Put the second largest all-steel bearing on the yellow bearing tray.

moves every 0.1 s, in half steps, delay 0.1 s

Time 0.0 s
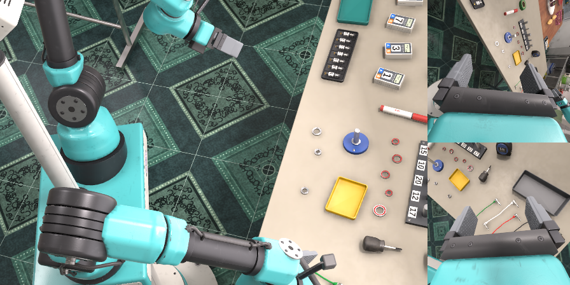C555 R518831386564568536546504411094 L473821541577563493538445425094

hold
L513504493502502502500
L533512482505506505494
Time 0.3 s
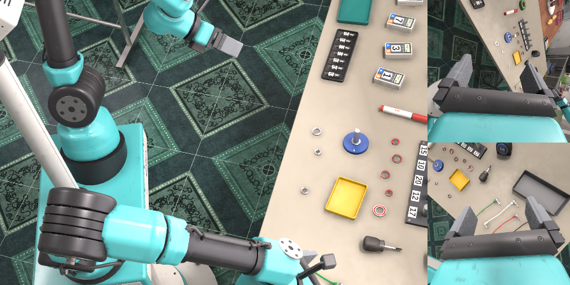C555 R518831386564568536546504411094 L473821541577563493538445425094

L553522472510510508500
L568526464512512508497
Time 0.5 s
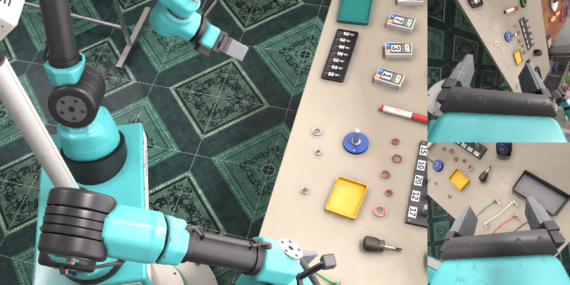C555 R518831386564568536546504411094 L480824537575566492536450422088

L580530457514514509500
L586532454517514511496
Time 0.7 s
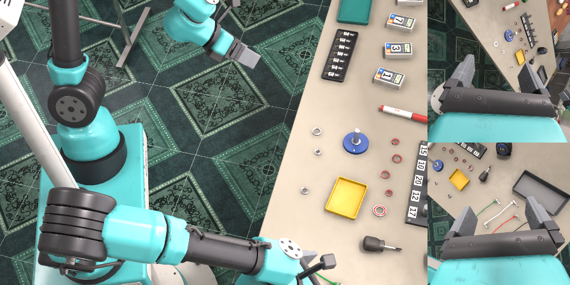C555 R518831386564568536546504411094 L488827533572569492534455417085

L586534454517514511500
L588534453515516511496
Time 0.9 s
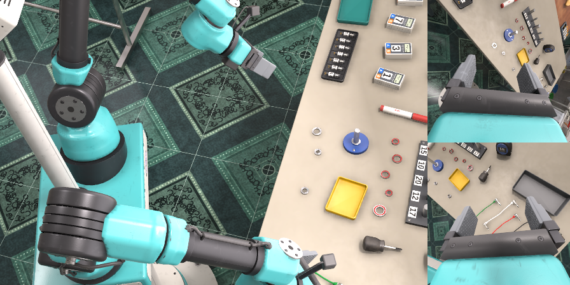C555 R518831386564568536546504411094 L498831528569572493531462413081

L586536454515516513500
L586536456515516511496
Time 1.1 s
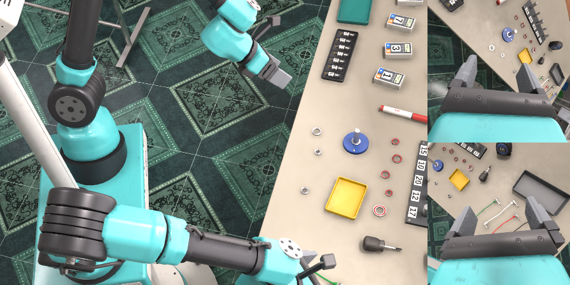C555 R518831386564568536546504411094 L507835523565576494528469409077

L588540455515516511500
L587542458517516511496
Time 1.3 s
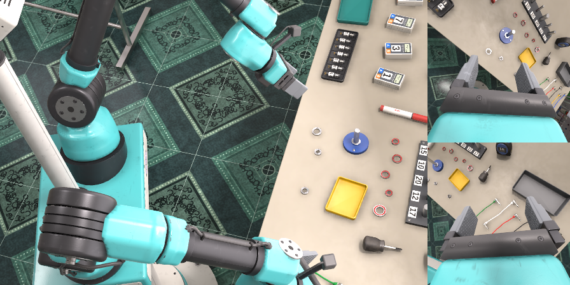C555 R518831386564568536546504411094 L517839518561579494523475406073

L585544458517516511500
L581546461515516511496
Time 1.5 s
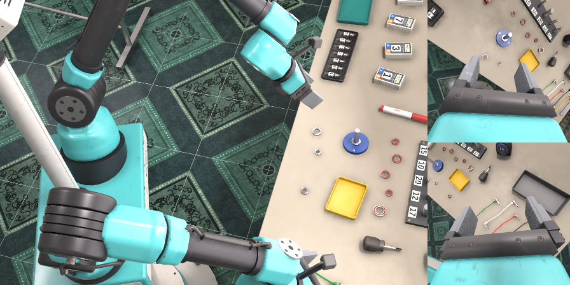C555 R518831386564568536546504411094 L526844513557582496518483403069

L583552460515516511500
L582556463516516509500
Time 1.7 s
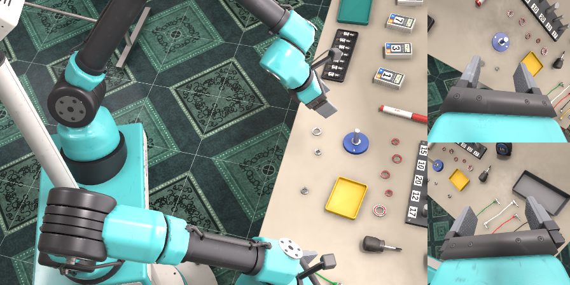C555 R518831386564568536546504411094 L536850509553585497513489401065

L567552470514514507500
L549542481510510506500
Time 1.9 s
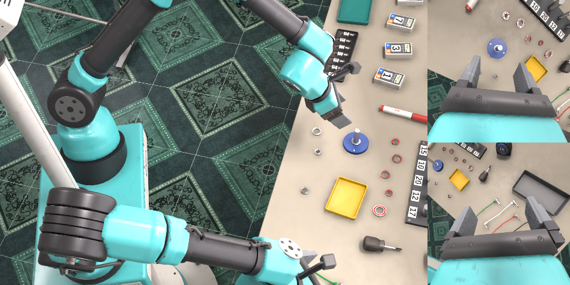C555 R518831386564568536546504411094 L543856505550586499508495400065

L534530488507506505500
L521520493505504503497
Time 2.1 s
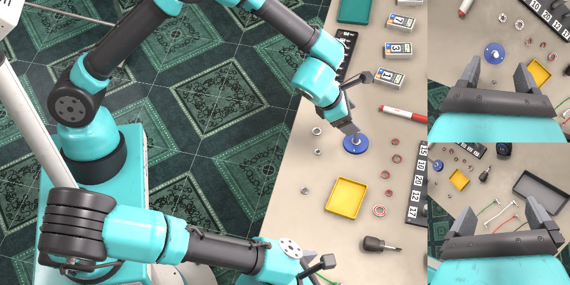C555 R518831386564568536546504411094 L547859504549587501505498400065

L514514497504502501500
L510510498502502502500
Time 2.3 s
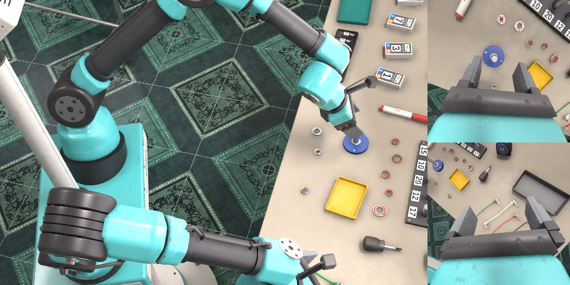C555 R518831386564568536546504411094 L549861503548588502504499400062

L506506499
hold
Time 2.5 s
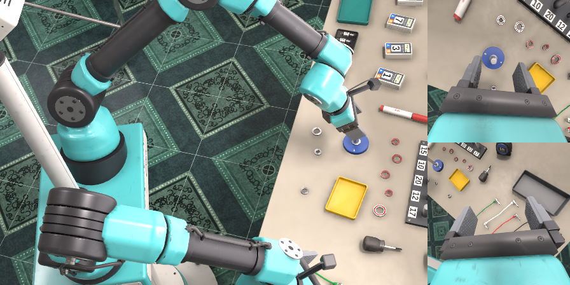C555 R518831386564568536546504411094 L550861503547588501504500400062

L500500500
hold
L500500500500500500493
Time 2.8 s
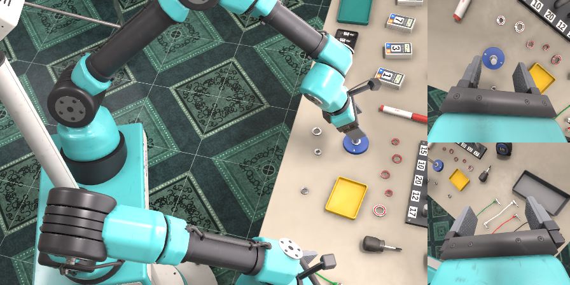C555 R518831386564568536546504411094 L550861503548588501503500400062

L502512502
L505532505500500500487
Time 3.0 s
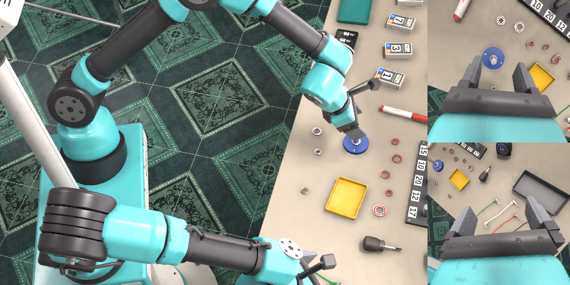C555 R518831386564568536546504411094 L550862503548588501503500400055

L510552508
L512566509500500498492
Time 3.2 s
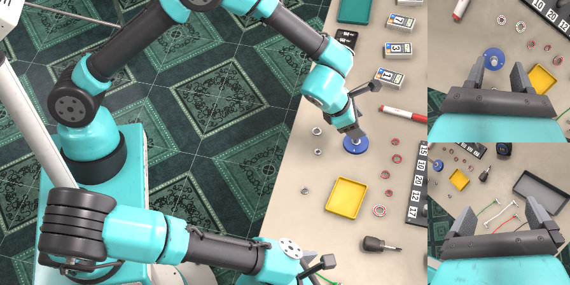C555 R518831386564568536546504411094 L550866504547588501504500400044

L512566508
L509552504502500500497
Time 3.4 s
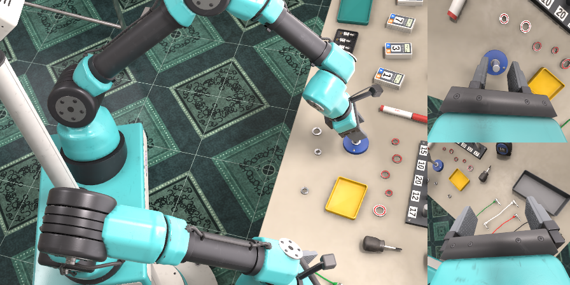C555 R518831386564568536546504411094 L552874505548588501503499400038

L507536503
L504524501500500500500
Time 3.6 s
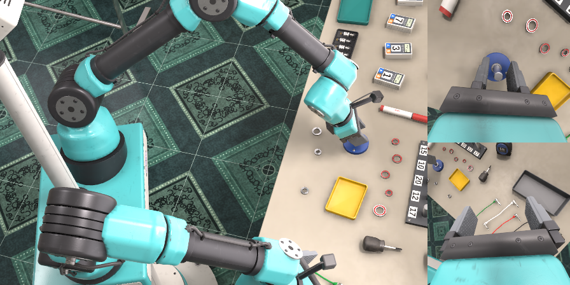C555 R518831386564568536546504411094 L553879505548588502503500400035

L504516501
L504510499
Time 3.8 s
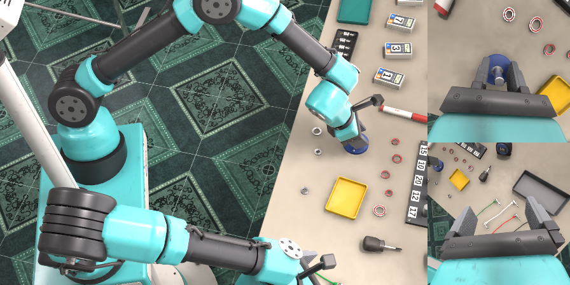C555 R518831386564568536546504411094 L553881505548588502503500400035

L502506500
L500502500500500500481
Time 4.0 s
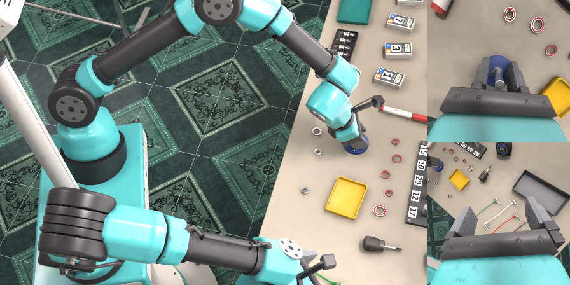C555 R518831386564568536546504411094 L554882505548588502503500400035

hold
hold
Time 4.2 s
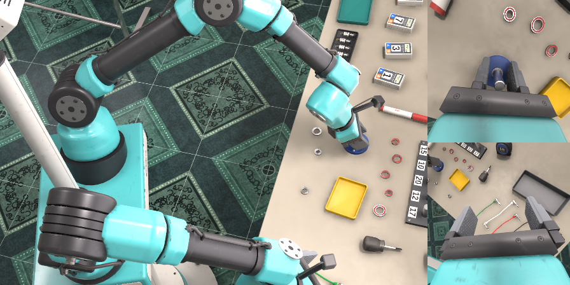C555 R518831386564568536546504411094 L554882505548588501503500400026

hold
hold
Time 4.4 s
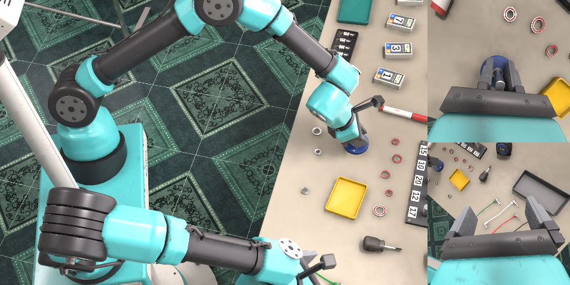C555 R518831386564568536546504411094 L554882505548588502504500400023

hold
L500496500500500500490
L500488500
L500476500
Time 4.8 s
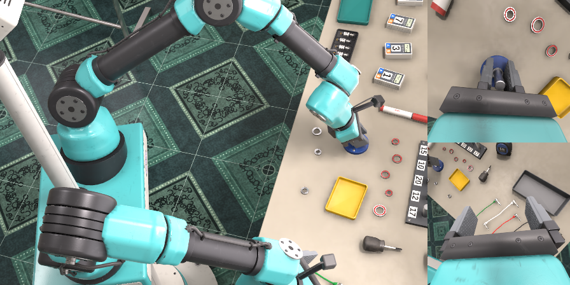C555 R518831386564568536546504411094 L554881505548588502503500400023

L500466500
L500456500
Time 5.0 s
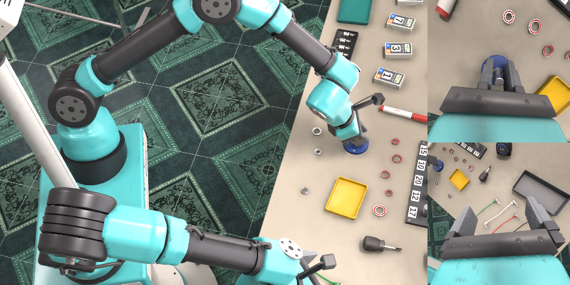C555 R518831386564568536546504411094 L554877505548588502503500400023

L500452500
L500448500
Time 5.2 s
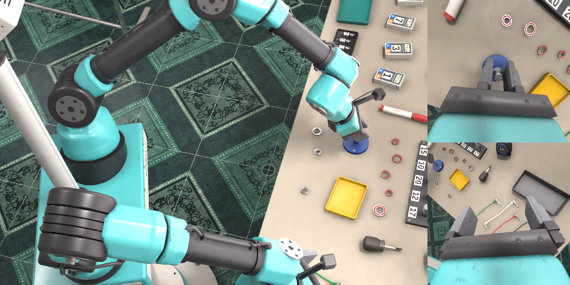C555 R518831386564568536546504411094 L554872505548588502504500400023

L499446496500502500500
L495454477500506500500
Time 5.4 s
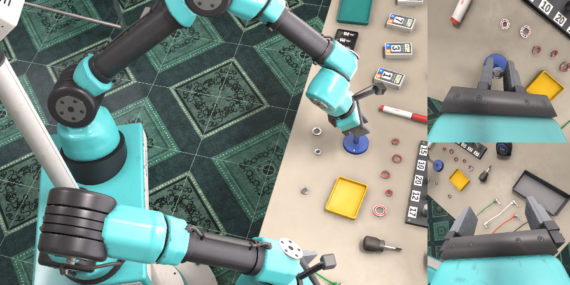C555 R518831386564568536546504411094 L554866505548588501503500400023

L489464453500510500500
L483484426500514500500
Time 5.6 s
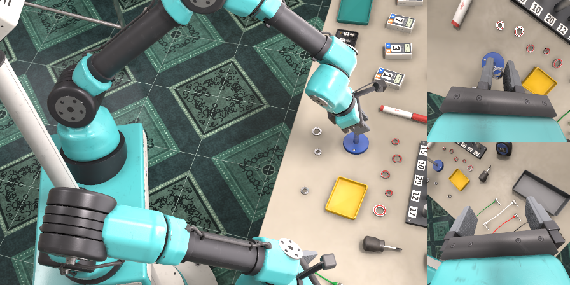C555 R518831386564568536546504411094 L552862500548588500499500400023

L479502406500516500500
L476516395500518500500
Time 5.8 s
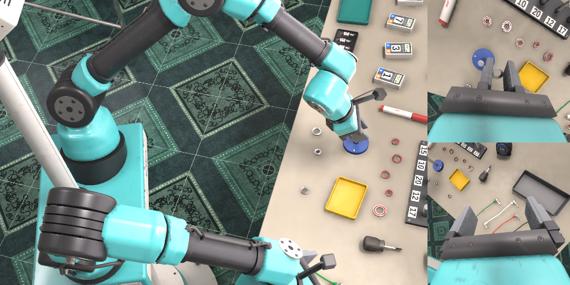C555 R518831386564568536546504411094 L550862490548588497493500400023

L474526397500518500500
L476536405498518500500
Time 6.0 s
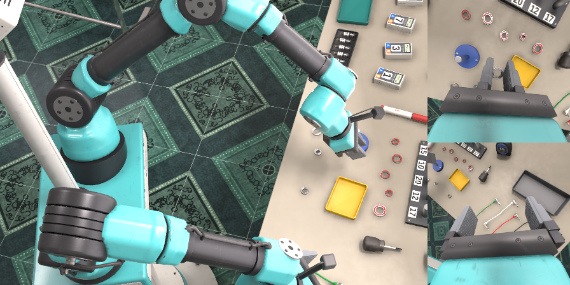C555 R518831386564568536546504411094 L547865479548588494487500401023

L478544413498518500500
L485540436500514500500
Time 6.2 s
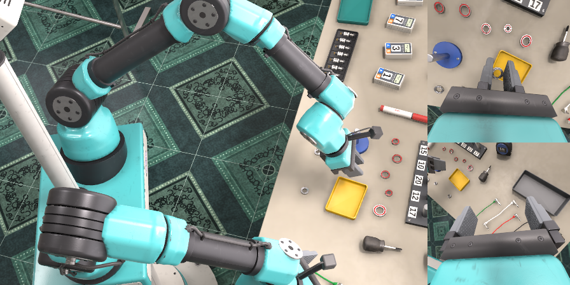C555 R518831386564568536546504411094 L545869469547588490480500402023

L489536453500510500500
L494526473500506500500
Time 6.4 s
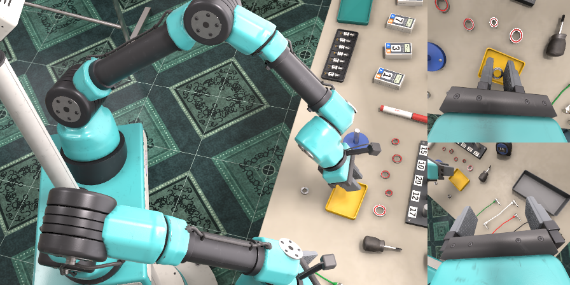C555 R518831386564568536546504411094 L544873464547588489476500403023

L494518483500504500500
L496508493
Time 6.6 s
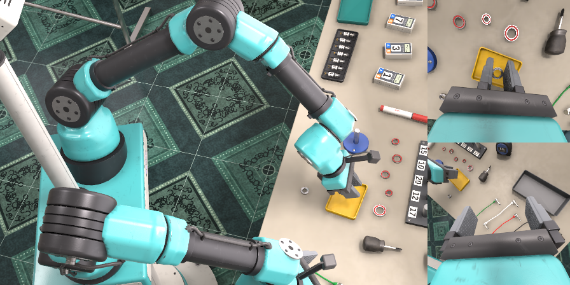C555 R518831386564568536546504411094 L543875462546588488475500403023

hold
hold
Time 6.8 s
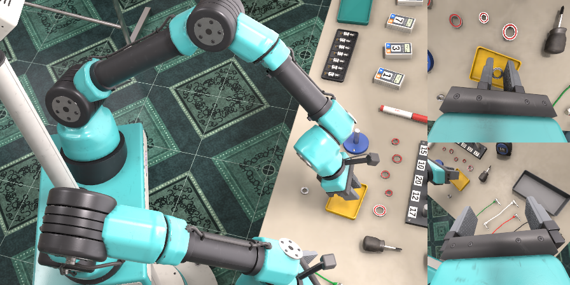C555 R518831386564568536546504411094 L543876462546588488474500403023

hold
L498518502
L497534503
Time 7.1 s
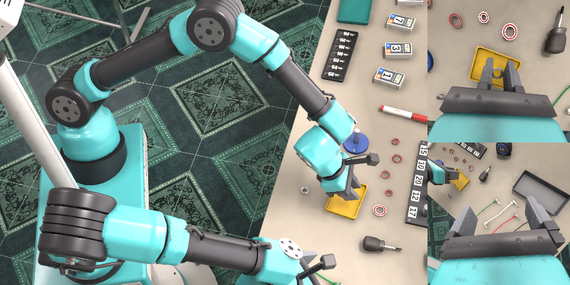C555 R518831386564568536546504411094 L543876462546588488474500403023

L497532503
L498522502
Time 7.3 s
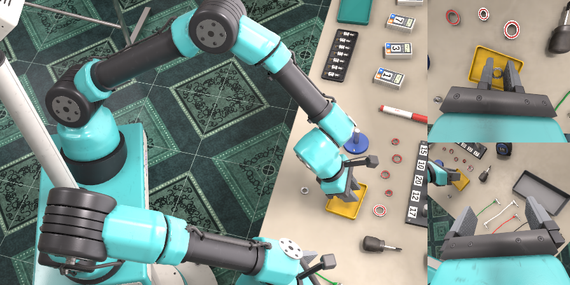C555 R518831386564568536546504411094 L543880462546588488474500403023

L498516500
L498510500
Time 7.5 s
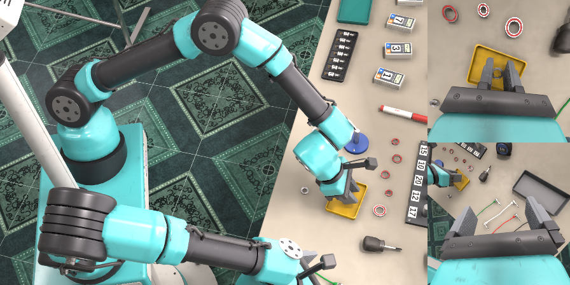C555 R518831386564568536546504411094 L543882462546588488474500403023

hold
hold
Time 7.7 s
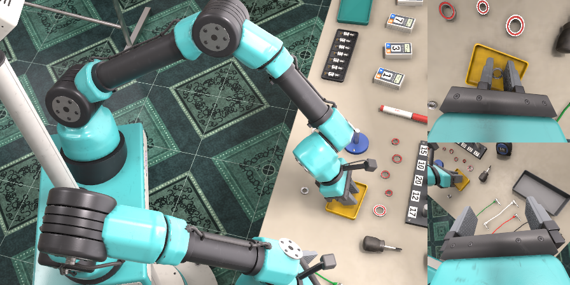C555 R518831386564568536546504411094 L542883462546588488474500403023

hold
L500500500500500500510
hold
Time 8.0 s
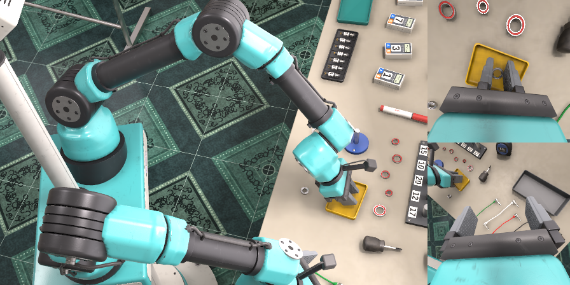C555 R518831386564568536546504411094 L542883462546588488474500403023

hold
hold
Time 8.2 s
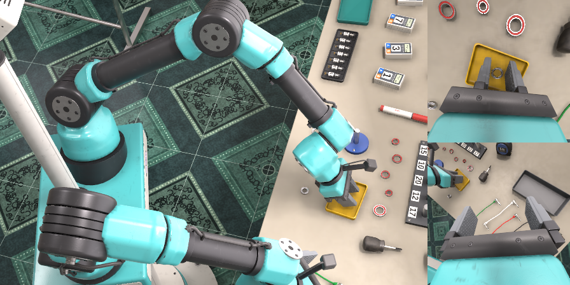C555 R518831386564568536546504411094 L542883462546588488474500403033

L500492500500500500503
L500476500
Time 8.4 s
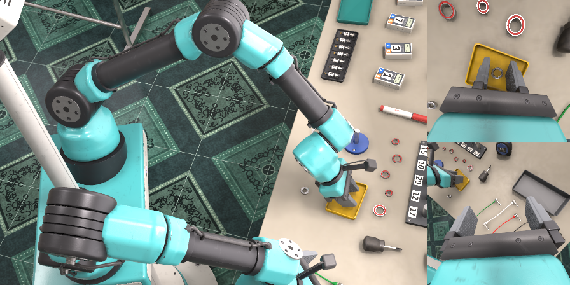C555 R518831386564568536546504411094 L542883462546588488474500403035

L494458501500500500506
L486442503
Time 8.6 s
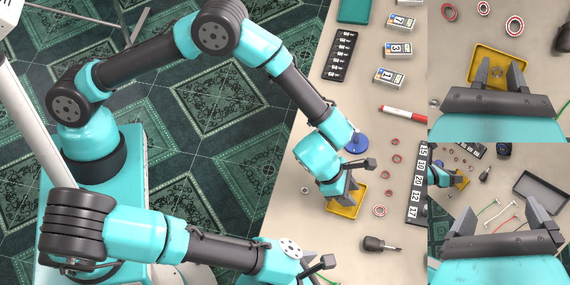C555 R518831386564568536546504411094 L542880462546588488474500403040

L477432505500500500506
L465432510
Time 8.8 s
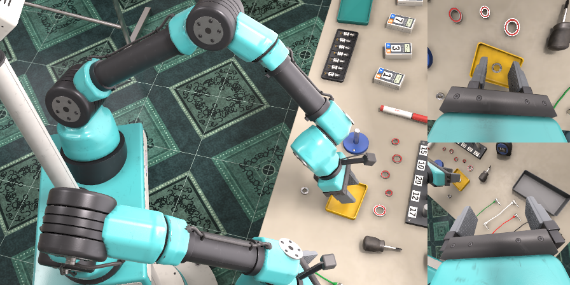C555 R518831386564568536546504411094 L540873463546588488474500403046

L463438510500500500503
L469448509
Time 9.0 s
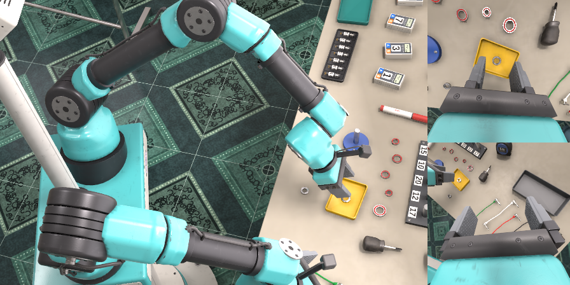C555 R518831386564568536546504411094 L536865464547588488475500403050

L481466504
L490486502
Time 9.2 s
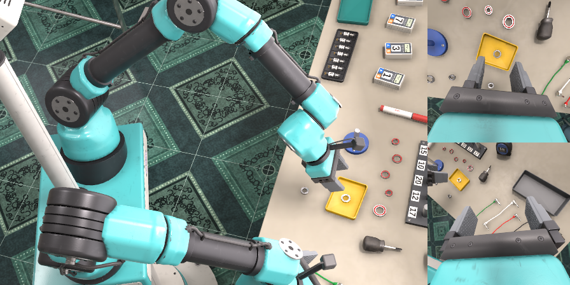C555 R518831386564568536546504411094 L533860465547588488474500403051

L498498500
hold
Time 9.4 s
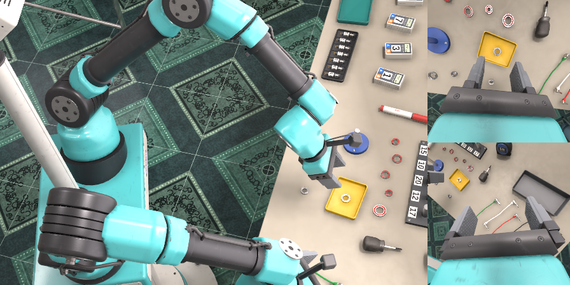C555 R518831386564568536546504411094 L532859465547588488474500403051

hold
hold
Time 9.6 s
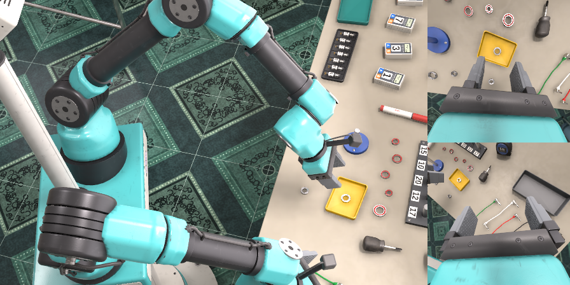C555 R518831386564568536546504411094 L532859465547588488474500403051

hold
hold
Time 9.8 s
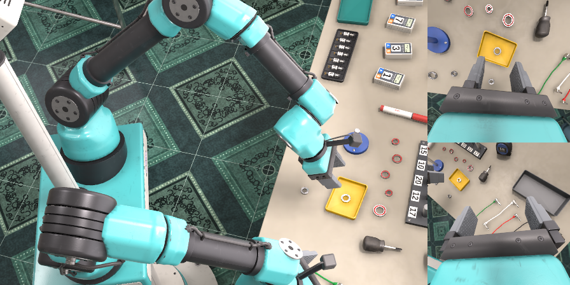C555 R518831386564568536546504411094 L532859465546588488474500403051

hold
hold
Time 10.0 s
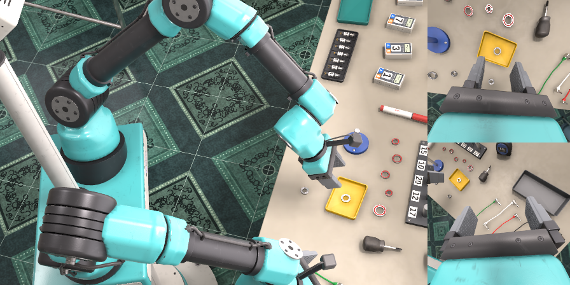C555 R518831386564568536546504411094 L533859465546588488474500403051

hold
hold
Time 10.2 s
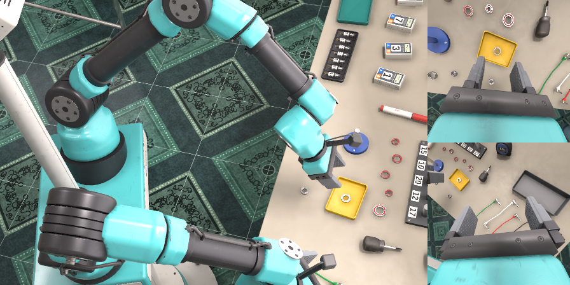C555 R518831386564568536546504411094 L533859465546588488474500403051

done
